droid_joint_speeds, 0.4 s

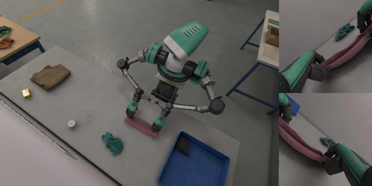R joints 49 54 -65 122 5 -63 71, 531 -133 48, 37 3 -93, 92 8 38, 7, tips 17 39 122, 21 61 126, 4 61 125, -12 56 122, -27 58 109. L joints 93 44 -112 119 11 -64 99, 530 71 49, 37 -5 -93, -92 11 -37, 5, tips 16 -40 123, 21 -61 126, 4 -60 125, -13 -55 122, -27 -57 109. Torso joints 240. Base. Camera 987 130 1161, -52 -24 -82, -49 87 5

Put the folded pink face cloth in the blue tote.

[0.23, -0.07, 0.12, -0.08, 0.33, -0.08, -0.23, 1.00, 0.000, 0.000, 0.000, 0.000, 0.000, 0.000, 0.000, 0.000, 0.000, 0.000, 0.000, 0.000, 0.000, 0.000, 0.000, 0.21, -0.01, 0.09, -0.09, 0.30, 0.10, -0.18, 1.00, 0.000, 0.000, 0.000, 0.000, 0.000, 0.000, 0.000, 0.000, 0.000, 0.000, 0.003, 0.001, 0.000, 0.000, 0.000, 0.001, 0.000, 0.000, 0.000]
